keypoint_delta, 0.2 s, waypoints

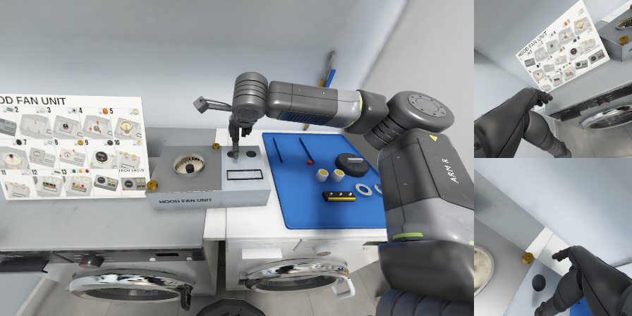R 8 315 420, -1 100 1, -6 -1 100, 96, tips 15 -12 123, 23 102 125, 7 106 125, -10 40 66, -21 39 60. L -488 243 26, 0 100 0, 25 0 -97, 96, tips 15 12 123, 21 -106 124, 4 -106 125, -13 -107 122, -28 -104 102. Base. Head -20 35. Camera 446, 3 67 74, 100 -5 0

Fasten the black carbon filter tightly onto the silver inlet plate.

R561508505498499500507499501t500500500i500504499m500500500r500500500l500500500 L500500500500500500500499500 B500500500
